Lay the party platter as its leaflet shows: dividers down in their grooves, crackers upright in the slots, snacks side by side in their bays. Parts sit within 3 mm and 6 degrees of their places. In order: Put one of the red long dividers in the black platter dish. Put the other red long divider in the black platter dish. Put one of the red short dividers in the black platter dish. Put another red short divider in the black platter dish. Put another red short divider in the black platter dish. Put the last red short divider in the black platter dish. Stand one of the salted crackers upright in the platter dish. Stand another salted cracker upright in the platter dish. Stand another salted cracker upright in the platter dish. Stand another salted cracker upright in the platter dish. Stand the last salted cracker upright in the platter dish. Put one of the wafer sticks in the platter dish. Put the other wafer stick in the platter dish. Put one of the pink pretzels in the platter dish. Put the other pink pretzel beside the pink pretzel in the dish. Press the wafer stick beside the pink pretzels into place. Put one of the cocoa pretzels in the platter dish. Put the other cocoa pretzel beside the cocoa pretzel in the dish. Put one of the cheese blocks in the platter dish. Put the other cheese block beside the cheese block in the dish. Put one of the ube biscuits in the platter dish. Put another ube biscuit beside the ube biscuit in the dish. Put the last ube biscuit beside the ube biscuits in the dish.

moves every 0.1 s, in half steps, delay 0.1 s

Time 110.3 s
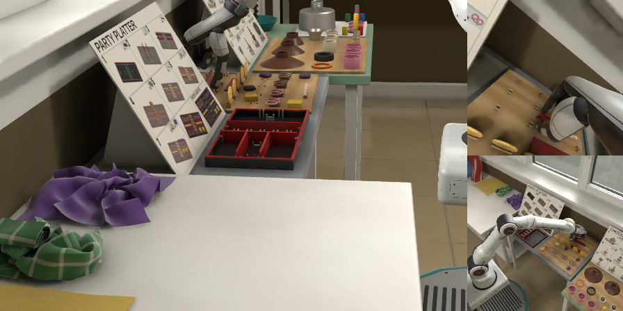C521 R477627715500600500403500523008t521545676i522588678m509561605r486557593l470556584e589526655

R504488527
R505494529
R503498528
R502498523
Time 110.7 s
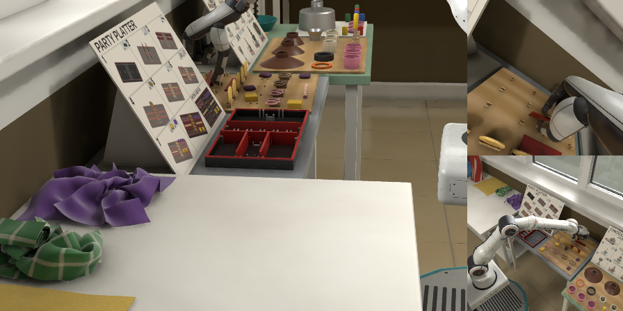C521 R478625721500600500403500523009t521545676i522588678m509561605r486557594l470556584e588527657

R504498512
R502498504
hold
hold
hold
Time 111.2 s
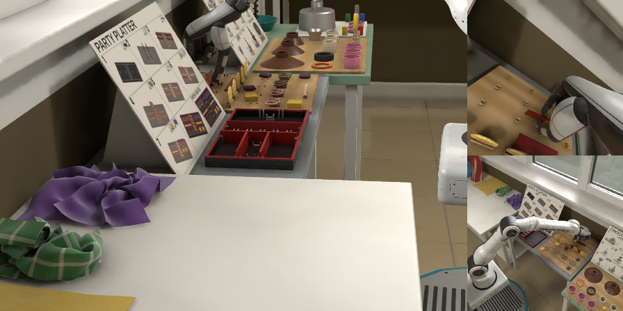C521 R478625724500600500403500523009t521545676i522588678m509561605r486557594l470556584e588529659

Rt500504500i500495500
R503500499
Rt500504500i501495500
Rt500504500i501494500
Ri501495500
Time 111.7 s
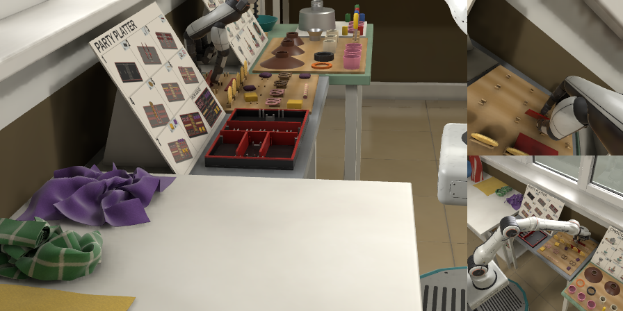C521 R478625724500600500403500523002t521549676i522583678m509561605r486557594l470556584e588529659

Rt500503500i500494500
Rt500504500i500494500
hold
Rt500504500
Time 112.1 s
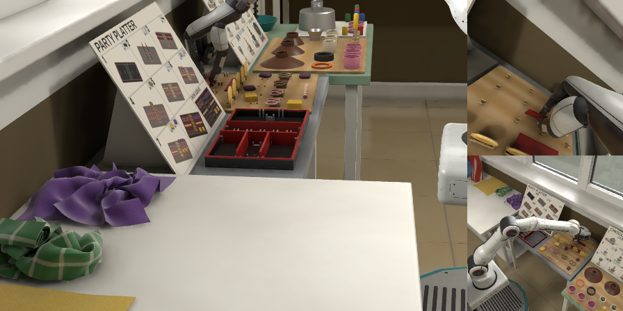C521 R478625724500600500403500523000t521553676i523577679m509561605r486557594l470556584e588529659

Rt500502499i501495498
Rt501506498i502491497m500500497r500501497l500500498
Rt501511496i502487495m500499495r500500496l501500496
Rt501512496r500500496l501501496
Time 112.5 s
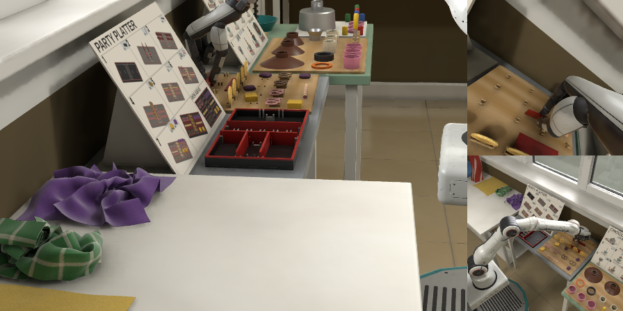C521 R478625724500600500403500523000t522553676i524574678m509561603r486557592l470556583e588529659

Rt501512496i502488496m500500495r500500496l501501496
R501492498m500500495r500500496l501501496
R501482498r500500496
R503456492m500500496r499501496l500501497
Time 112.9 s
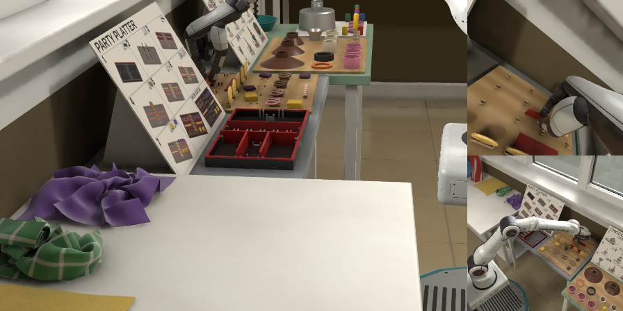C521 R478624724500600500403500523000t522554676i524574678m509561597r486557587l470557578e588529659

R507434481m500500496r499501496l500501497
R519428453
R529440426500502500500m500501497r500501496l500501497
R535464406500504500500
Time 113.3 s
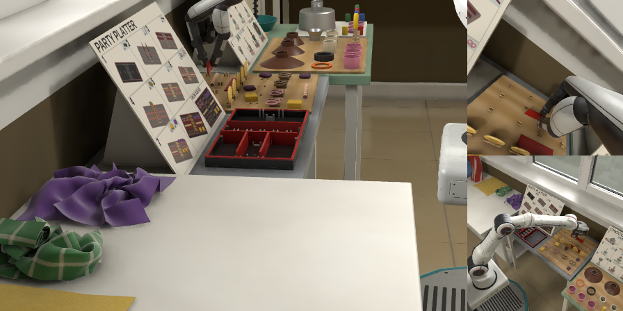C521 R480612717499600501403499524000t521555676i524574679m509561592r486557583l470558575e592523654

R538488396m500502498r500502498l500501498
R540500393497502501500
R539500395499502502500t503511497m500502498r499502499
R540500393498502499500
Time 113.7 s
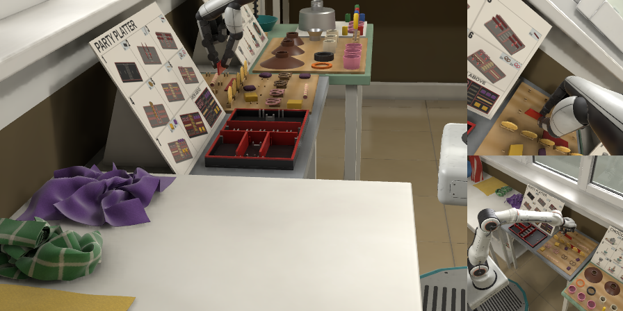C521 R488609695498600501404498526000t521555676i524574679m509563590r486559580l469559573e604512640

R540500393498502499500
R541500396498504499500
R542498394498504499500
R539500395498502499500
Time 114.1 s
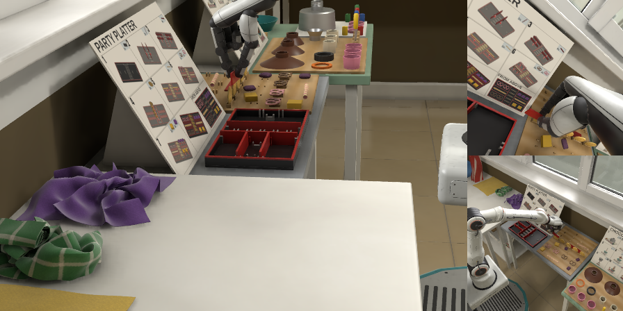C521 R497609672497600501404497529000t521555676i524574679m509564589r485560580l469559573e617507629

R538504396497502501500
R536518404
R531532418498502499500
R524544437
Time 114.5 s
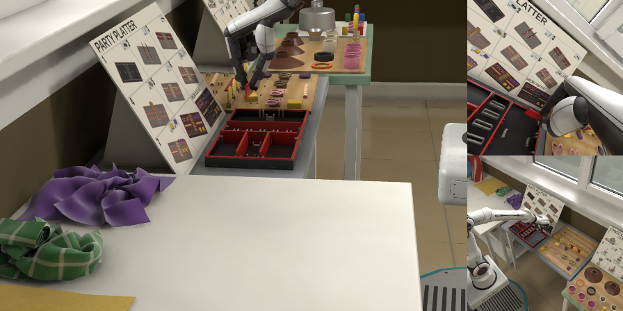C521 R504612651496600501405496531000t521555676i524574679m509564589r485560580l469559573e630505622

R515544458
R509530479
hold
R500498500
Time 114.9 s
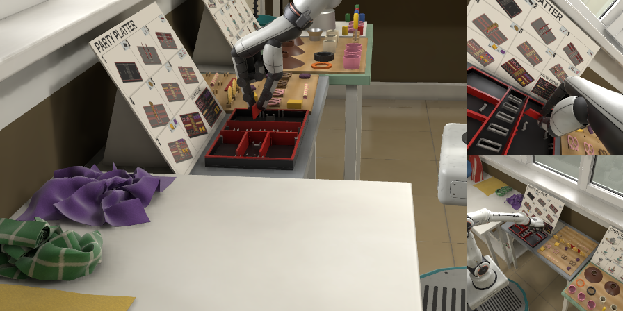C521 R507619643496600501405496532000t521555676i524574679m509564589r485560580l469559573e631505621

hold
hold
Rt504511497r500501499
hold
hold
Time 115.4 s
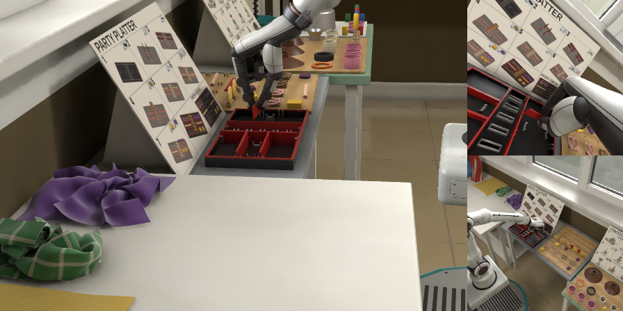C521 R507619643497600501405496532000t521555676i524574679m509564589r485560580l469559573e631505621

hold
hold
R501500503
hold
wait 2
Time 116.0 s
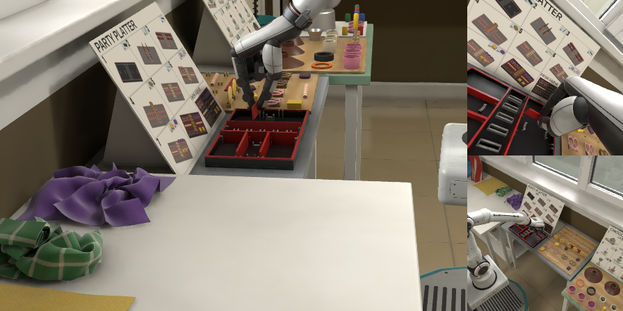C521 R507619643497600501405497532000t521555676i524574679m509564589r486561579l469559572e631505621

R501502498507498504500
R502506494513498506500
R501508491515498507500
R501506491
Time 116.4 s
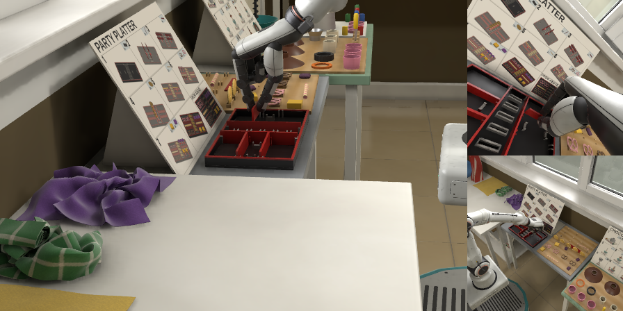C521 R507620643494600507405492530000t521555676i524574679m509564589r486561579l469559572e631505621

R500504493502498501500
R501506498
R500506500
R502508501
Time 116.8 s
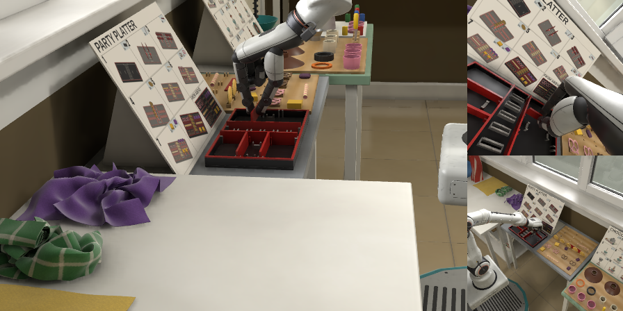C521 R507622642492599509405490529000t521555676i524574679m509564589r486561579l469559572e631505621

R502510501t505511496
R502516501
R501516498
R503520499
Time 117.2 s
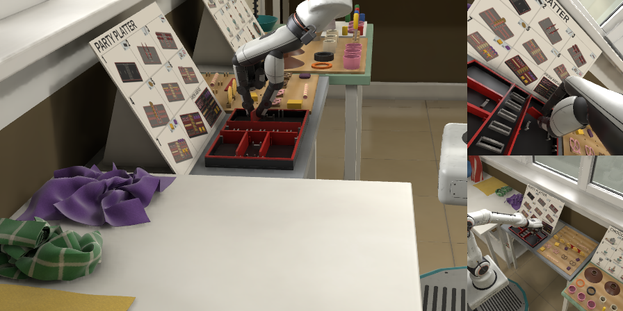C521 R507623642492599509405490529000t522555676i524574679m509564589r486561579l469559572e630505621

R502522501
R502516501
hold
hold
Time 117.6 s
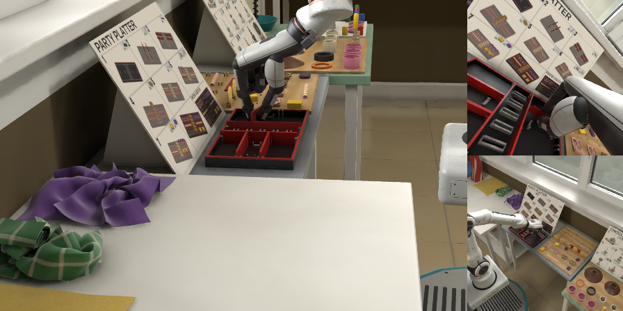C521 R507625642492599509405490529000t523555676i524574679m509564589r486561579l469559572e628505621

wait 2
R502500501
R502492501
R500492500
R500494500
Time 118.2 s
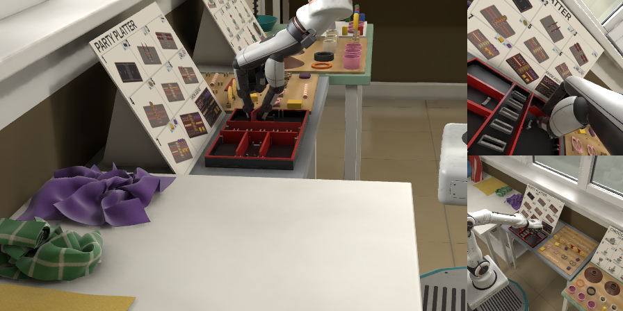C521 R507625642492599509405490529000t523555676i524574679m509564589r486561579l469559572e629505621

R504498500501498503500
R506498499500496504500
R506498499500494504500
R507498500501494503500
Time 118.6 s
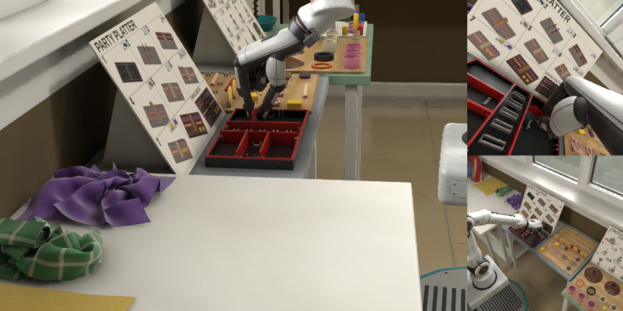C521 R507624642491599509405488528000t523555676i524574679m509564589r486561579l469559572e630505621

hold
R503498499
Rt502511497
hold
hold
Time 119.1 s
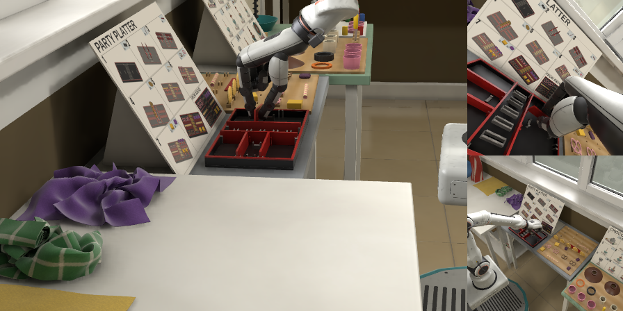C521 R508624642489599509404487525000t523554676i524574679m509564589r486561579l469559572e632505621

R500500500
R500500500499502502500
R500502500
R500504500
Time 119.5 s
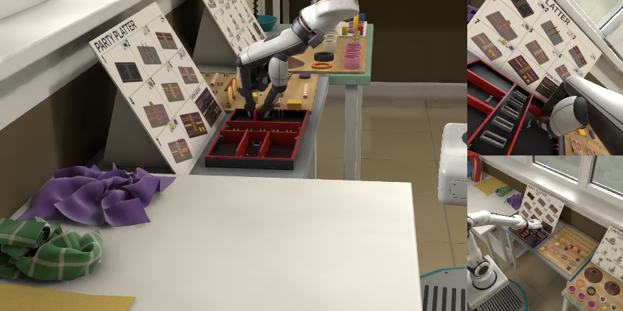C521 R508624642489599509404487526000t523555676i524574679m509564589r486561579l469559572e631505621

R500506500
R501508498
R501508498
R501510498
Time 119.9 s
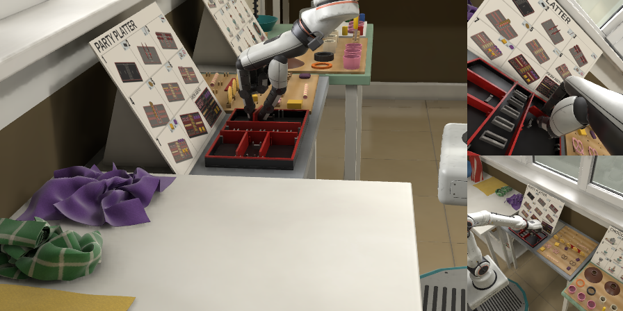C521 R507625642488599509404486526000t523555676i524575679m509564589r486561579l469559572e630505621

R501508498
R501508498
hold
hold
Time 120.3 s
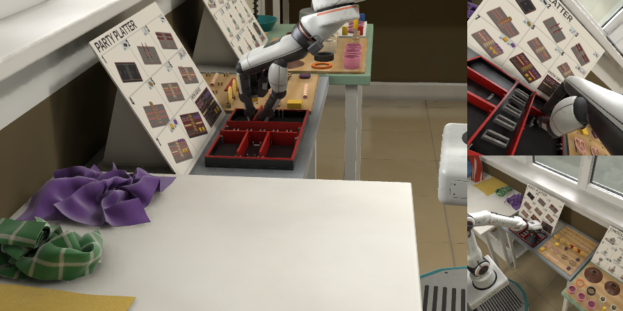C521 R507627642488599509404486526000t523555676i524575679m509564589r486561579l469559572e629505621

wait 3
Rt501505499i501493498
Rt501500500i500499500
Rt500499500i500501500
Rt500498500i500501500
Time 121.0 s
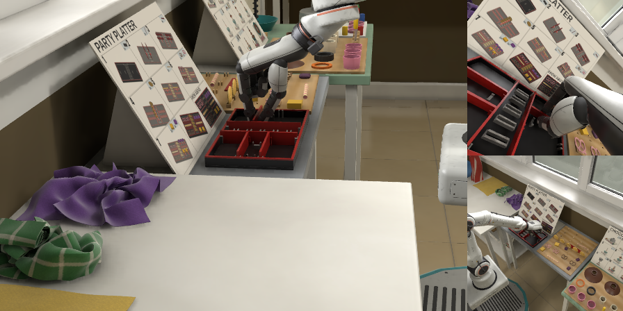C521 R507627642488599509404486526000t522555676i524576679m509564589r486561579l469559572e629505621

Rt501497500i500503500
Rt501497500i500505500
Rt500489500i497518500m500498506r500500504l501498503
Rt500485501i498516497m500497510r500498505l501496505
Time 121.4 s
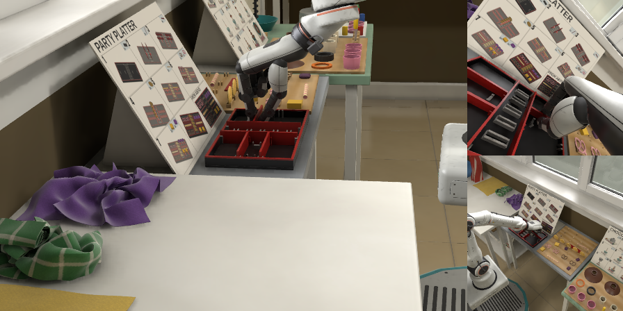C521 R507627642488599509404486526000t522553676i524575679m509564589r486561579l469559572e629505621

Rt500483501i498516497m500497511r500497510l501497508
Rt499485501i499505499m499500508l500499504
Rt499487501i499500501m499501506r500500505l500500503
Rt499489502i500496501m500500503r500500503l501500502
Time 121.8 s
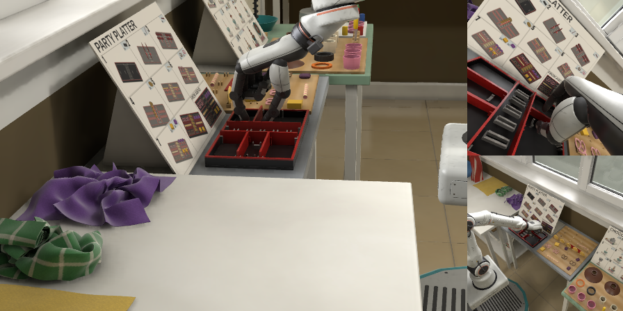C521 R507627642488599509404486526014t522542675i522593677m509561601r486557589l469556580e629505621

Rm500500503r500500503l501499504
Rr500500503l501500502
Rr500500502l500500503
Rt500492503
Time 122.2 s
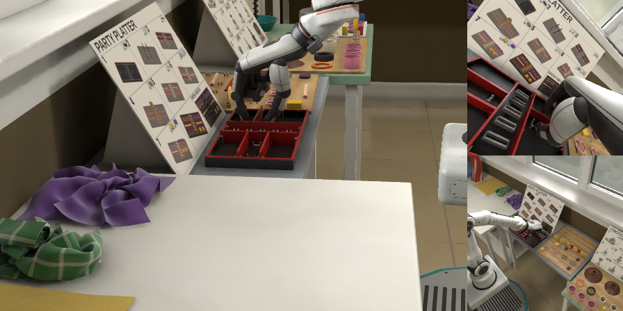C521 R507627641488599509404486526015t521540675i522590678m509561604r486558593l470555583e629505621

hold
hold
Rt500492502
hold
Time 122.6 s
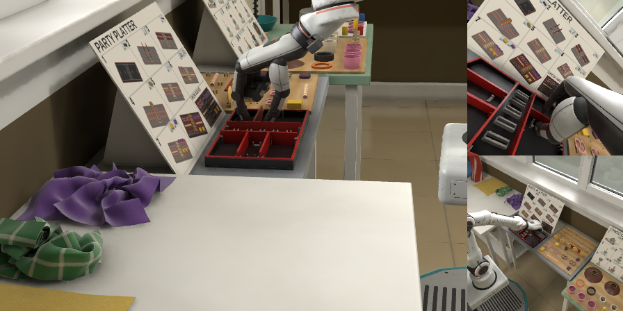C521 R507627641488599509404486526014t521540677i522589678m509561605r486558593l469555585e629505621

hold
hold
hold
R505504503
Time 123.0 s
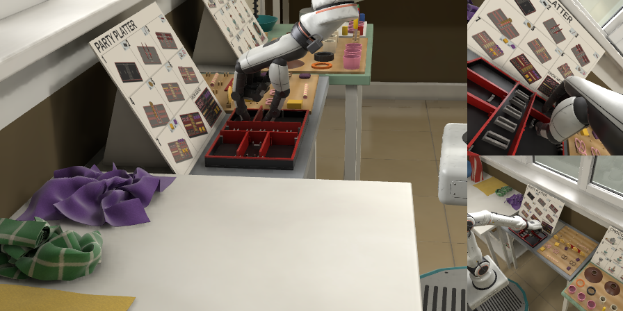C521 R507627641489599509404487526013t521541677i522589678m509561605r486558593l469555585e629505621

Rt501491502
hold
R504492505t502491502
R504476505
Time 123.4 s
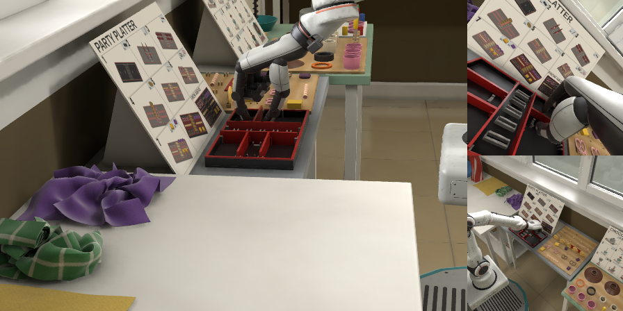C521 R507627641489599509404487526013t521541677i522589678m509561605r486558593l469555585e629505621

R501458506502500501500t501492502
R498448503t500504499
R500456500t499509498
R503470499t499511498
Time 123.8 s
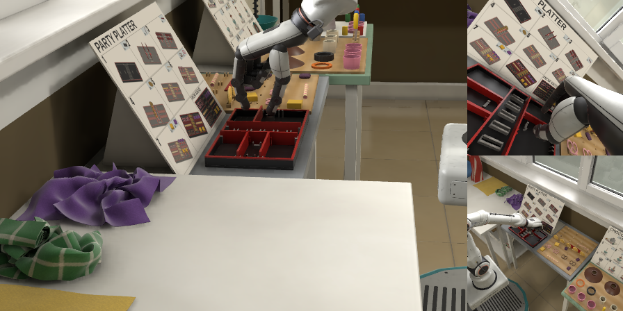C521 R507618642489599509404487526019t522535678i522589678m509561605r486558593l469555585e634505621

R503484499
R500494500
hold
hold
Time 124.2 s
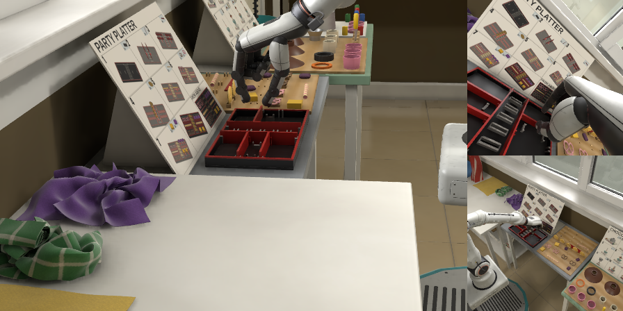C521 R507615641489599509404487526011t521543677i522589678m509561605r486558593l469555585e637505620

hold
R500488526498512499500t500494500i499506500
R498480551498522499500t500488500i499511500
R497482564497530501500t500484500i499516500
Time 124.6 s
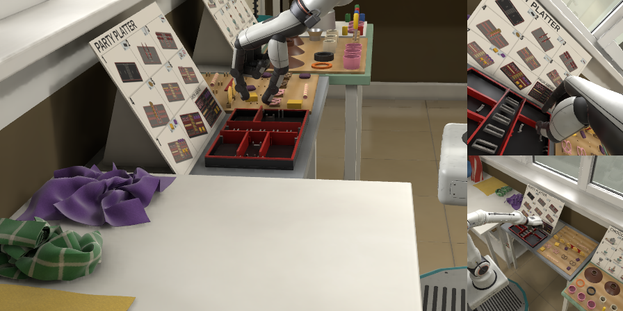C521 R507614645490599509406487532014t521541677i522592678m509562605r486558593l469555585e636505620

R498492570497534501500t500482500i500518500
R498496573497536498500t500482500i500518500
R498498573497538498500t500482500i500518500
R498498573498538499500t500482500i500518500
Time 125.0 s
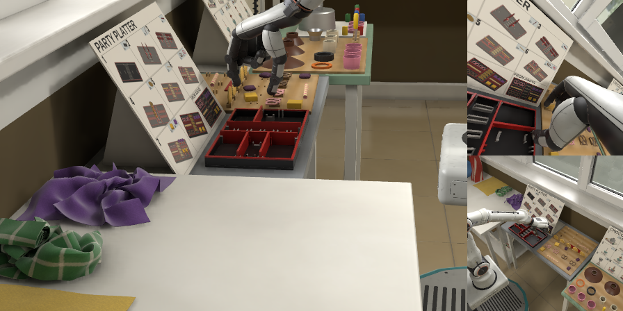C521 R507612659492599508417490554047t521519677i521614678m509562605r486558593l469555585e633505621

R499500571500536500500t500482500i500517500
R498500573500536500500i500512500
R498500573499538497500
R497500572499538497500
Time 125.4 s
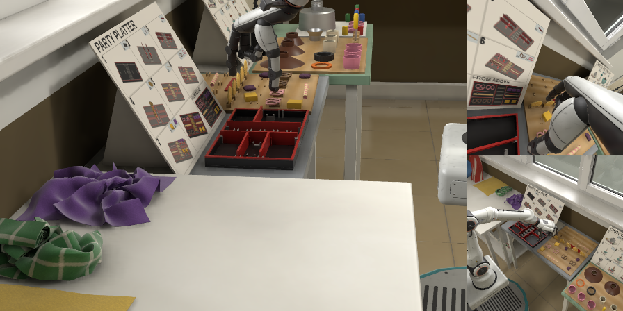C521 R506612675495600507434491575078t521499677i521634678m509562605r486558593l469555585e626505623

R495498571498536499500
R492498571498536499500
R492500571498536499500
R489500572500538500500
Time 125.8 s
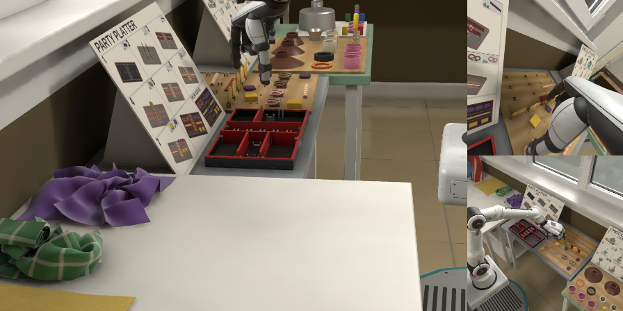C521 R505612690498600505457495590079t521498677i521635678m509562605r486558593l469555585e616507627

R488500571501538498500
R484500568499536497500
R482500569498536499500
R479500570498536499500
